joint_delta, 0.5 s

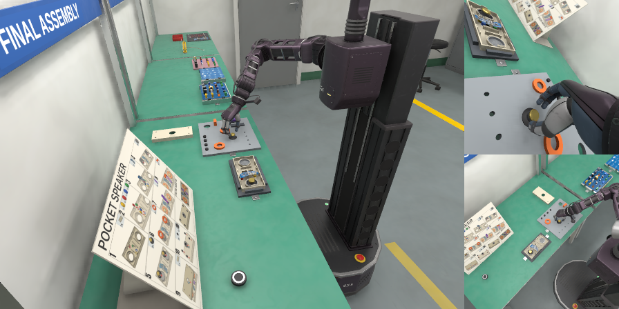R joints 81 55 -104 120 46 -47 50, 462 -121 33, 0 0 -100, 85 52 0, 32, tips 13 17 104, 19 61 105, 6 62 105, -8 34 55, -18 33 50. Torso joints 623. Base. Camera 590 924 624, -10 -82 -56, -99 15 -5

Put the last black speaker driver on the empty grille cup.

R482495499490480508507500t500500500i500500500m500500500l500500500
